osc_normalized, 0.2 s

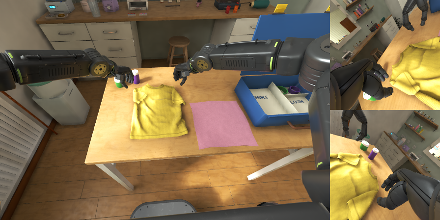R 636 -112 111, 3 7 -100, 87 49 6, 24, tips 12 21 104, 18 57 105, 3 58 105, -10 58 102, -23 60 92. L 635 125 111, 3 -7 -100, -87 48 -6, 23, tips 12 -21 104, 18 -57 105, 3 -58 105, -11 -58 102, -24 -59 92. Base. Camera 130 -6 541, 62 -5 -79, -8 -100 0

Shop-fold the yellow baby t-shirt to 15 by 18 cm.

[-0.008, -0.002, 0.002, 0.000, 0.000, 0.000, 0.42, 0.000, 0.000, 0.000, 0.000, 0.000, 0.000, 0.000, 0.000, 0.000, 0.000, 0.000, 0.000, 0.000, 0.000, 0.000, -0.006, 0.003, 0.001, 0.002, 0.001, -0.013, 0.41, 0.000, 0.000, 0.000, 0.000, 0.000, 0.000, 0.000, 0.000, 0.000, 0.000, 0.000, 0.000, 0.000, 0.000, 0.000, 0.000, 0.000, 0.000]
